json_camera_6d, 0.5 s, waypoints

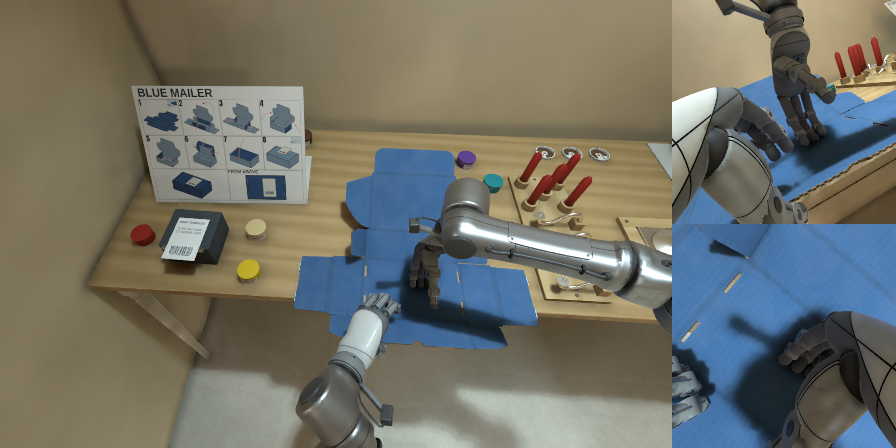R 188 143 749, -8 98 20, -5 -21 98, 90, tips 10 -5 134, 25 101 137, 6 102 135, -11 102 132. L 110 209 717, 44 14 89, -20 98 -6, 52, tips 13 -15 134, 25 -83 135, 7 -83 135, -11 -83 131. Base. Camera 743, -1 -59 -81
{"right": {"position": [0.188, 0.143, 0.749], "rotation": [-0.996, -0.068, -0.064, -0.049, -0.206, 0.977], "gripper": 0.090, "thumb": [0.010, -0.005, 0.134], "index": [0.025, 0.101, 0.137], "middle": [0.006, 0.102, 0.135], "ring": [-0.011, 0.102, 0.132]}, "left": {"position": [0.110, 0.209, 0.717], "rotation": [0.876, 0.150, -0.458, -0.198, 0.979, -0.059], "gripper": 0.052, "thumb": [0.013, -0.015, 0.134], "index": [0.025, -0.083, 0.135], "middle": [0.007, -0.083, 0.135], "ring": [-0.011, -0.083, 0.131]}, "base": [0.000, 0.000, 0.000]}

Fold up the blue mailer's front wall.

{"right": {"position": [0.190, 0.158, 0.760], "rotation": [-0.996, -0.062, -0.069, -0.050, -0.267, 0.962], "gripper": 0.103, "thumb": [0.010, -0.004, 0.134], "index": [0.024, 0.120, 0.131], "middle": [0.007, 0.119, 0.134], "ring": [-0.011, 0.121, 0.128]}, "left": {"position": [0.115, 0.139, 0.724], "rotation": [0.896, 0.071, -0.439, -0.230, 0.918, -0.322], "gripper": 0.037, "thumb": [0.015, -0.025, 0.133], "index": [0.025, -0.083, 0.135], "middle": [0.007, -0.083, 0.136], "ring": [-0.011, -0.083, 0.131]}, "base": [0.000, 0.000, 0.000]}
